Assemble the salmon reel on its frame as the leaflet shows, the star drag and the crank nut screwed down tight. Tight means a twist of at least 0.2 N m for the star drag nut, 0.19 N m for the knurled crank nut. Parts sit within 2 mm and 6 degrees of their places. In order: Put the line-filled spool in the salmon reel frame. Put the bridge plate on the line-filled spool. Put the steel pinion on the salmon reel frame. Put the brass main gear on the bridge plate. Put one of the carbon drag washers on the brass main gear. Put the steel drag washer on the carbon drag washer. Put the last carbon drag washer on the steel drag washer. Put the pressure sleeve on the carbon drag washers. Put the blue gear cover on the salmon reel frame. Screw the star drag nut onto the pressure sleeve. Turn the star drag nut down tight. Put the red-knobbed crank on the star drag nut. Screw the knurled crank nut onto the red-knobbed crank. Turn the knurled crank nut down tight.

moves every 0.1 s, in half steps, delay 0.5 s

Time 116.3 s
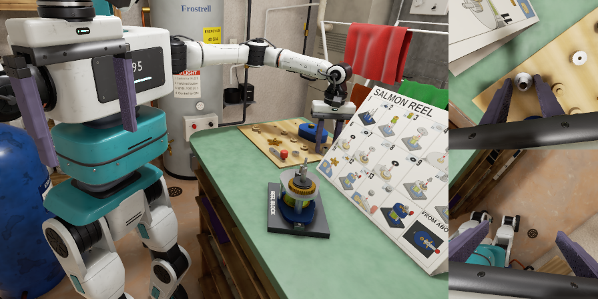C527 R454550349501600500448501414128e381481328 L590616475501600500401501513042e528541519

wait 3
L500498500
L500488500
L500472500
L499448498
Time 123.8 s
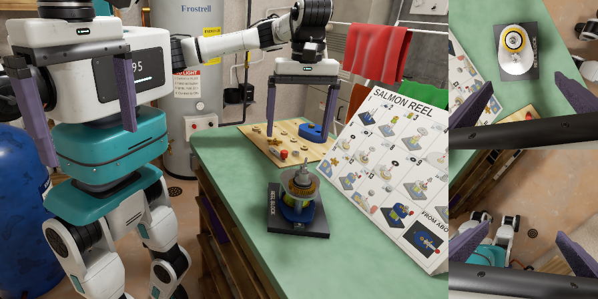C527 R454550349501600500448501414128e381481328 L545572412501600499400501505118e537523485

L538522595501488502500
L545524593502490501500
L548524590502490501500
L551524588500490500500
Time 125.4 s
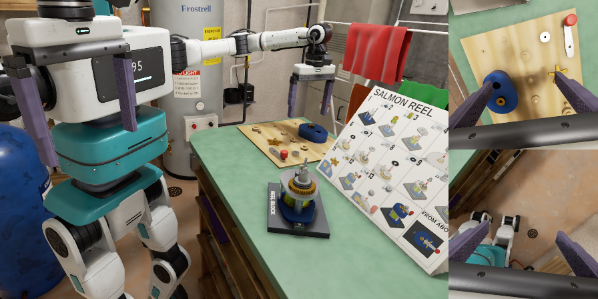C527 R454550349501600500448501414128e381481328 L576590496500600499404499472118e515537537

L503522505
hold
L500500500
hold
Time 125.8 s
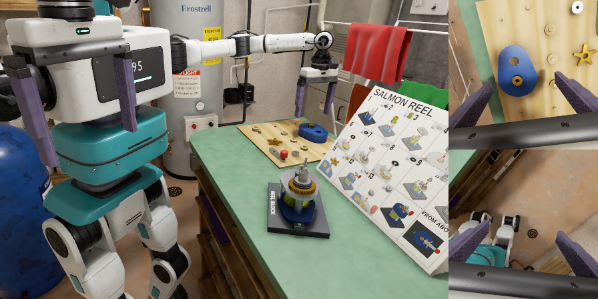C527 R454550349501600500448501414128e381481328 L585596512499600500406499466118e515537536

hold
hold
L500508500500500500494
L500518500
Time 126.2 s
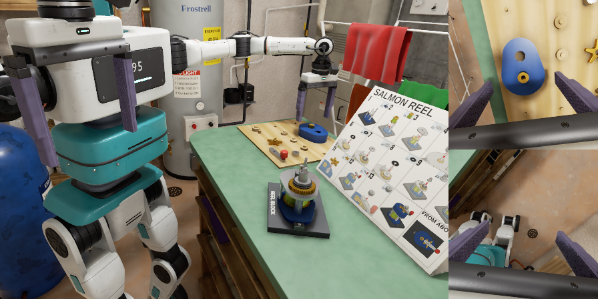C527 R454550349501600500448501414128e381481328 L587601516500600500407500464118e515538536

L500530500
L500538500
L501542498
L500540500
L500530500
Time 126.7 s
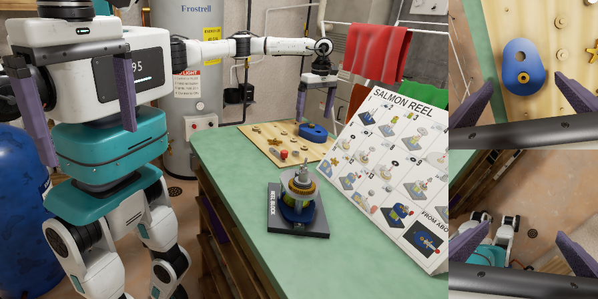C527 R454550349501600500448501414128e381481328 L588602516500600500407500464118e515538536

L500520500
L500510500
L500504500
hold
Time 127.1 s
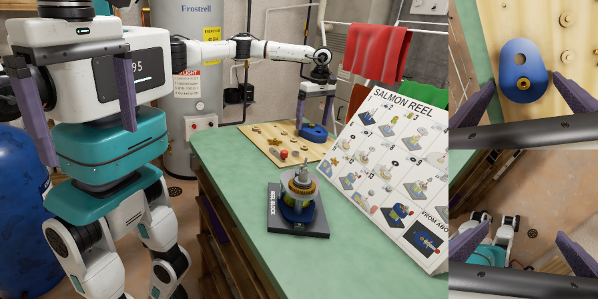C527 R454550349501600500448501414128e381481328 L588609516500600500407500464112e515539536

hold
L500498500500500500470
hold
L500500500
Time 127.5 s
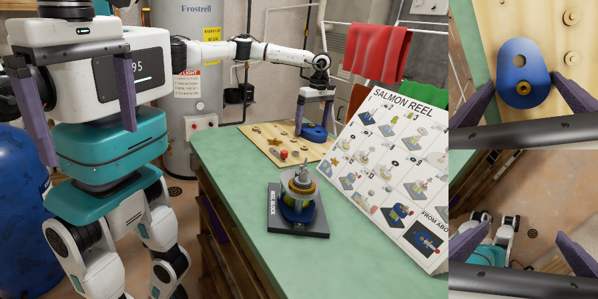C527 R454550349501600500448501414128e381481328 L588614516500600500407500464112e515540536

hold
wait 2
L500498500
L500488500
L501472498
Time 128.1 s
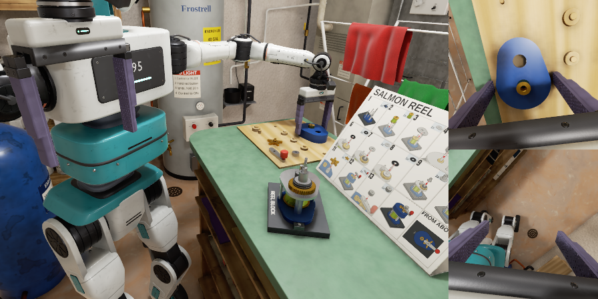C527 R454550349501600500448501414128e381481328 L588614516500600500407500464112e515540536

L497446495
L491428487
L482422466500504500500
L472428445500508500500
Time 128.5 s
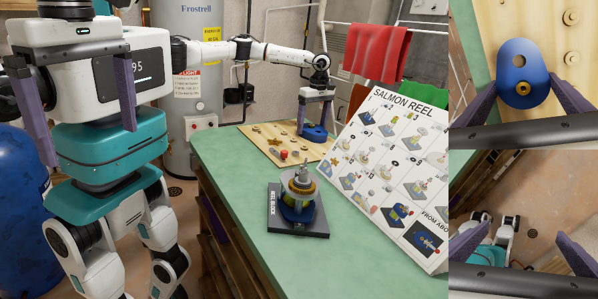C527 R454550349501600500448501414128e381481328 L588614516500600500407500464095e515540536

L462442425499510502500
L455454413499512502500
L452460408499512502500
L452462408499512502500e512488485
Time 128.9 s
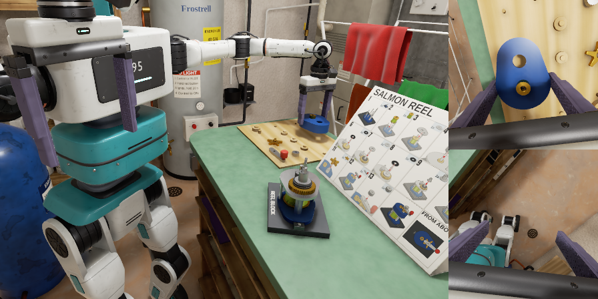C527 R454550349501600500448500414128e381481328 L586602514501600500407500464095e515538537

L452462408499512502500e518484480
L451462406499512502500e524486473
L451462406498512501500e528484466
L452462408499512502500
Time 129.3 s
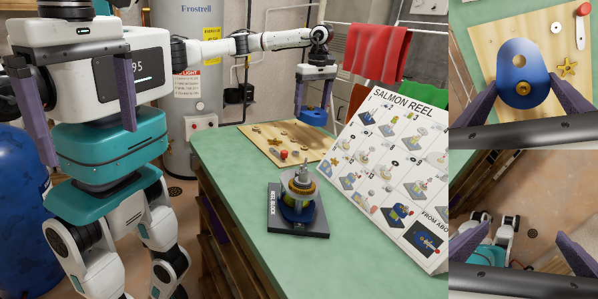C527 R454550349500600500448500414128e381481328 L578589497501600500404501472095e515537537

L454462409500512500500
L455462407498512499500
L458466404498512501500
L462470403499512502500
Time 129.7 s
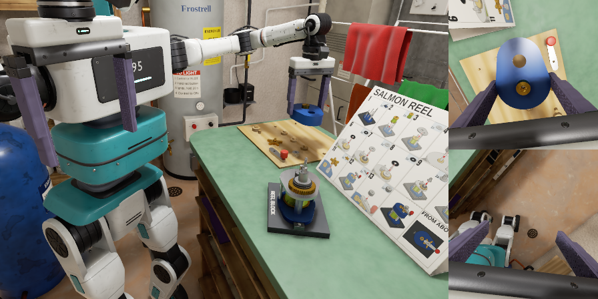C527 R454550349500600500448500414128e381481328 L567581477500600500402501481095e519534532

L470474398499512502500e531466424
L477478394498512499500e524456419
L484484392498512499500e522464413
L488490391498514499500e519478406
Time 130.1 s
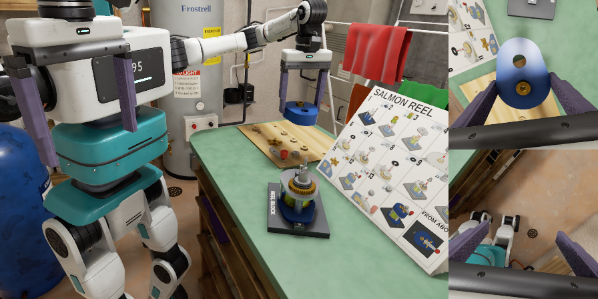C527 R454550349501600500448500414128e381481328 L557573456501600500401501490095e526530523

L492494392498512499500e514484402
L496496393498512499500e506486402
L496500401498512499500
L498504417499510498500
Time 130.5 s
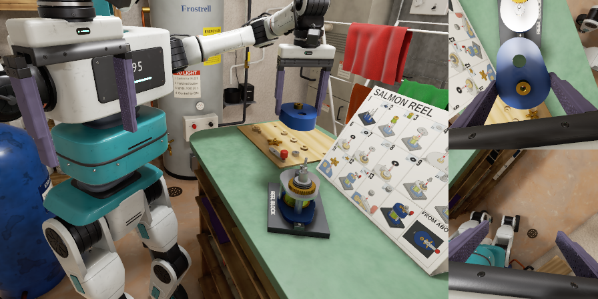C527 R454550349500600500448500414128e381481328 L551568437500600500400500498095e533523506

L499514450
L501522480
L501516496
hold
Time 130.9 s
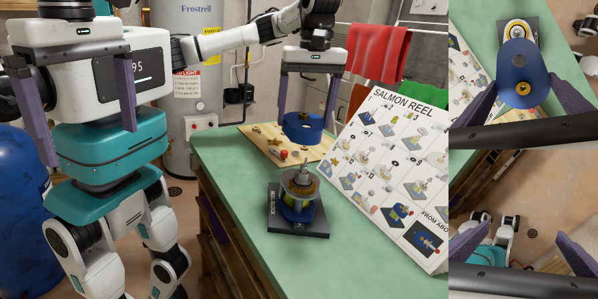C527 R454550349500600500448500414128e381481328 L549566410499600500400499509095e536518484

hold
hold
L500508500
L500518500
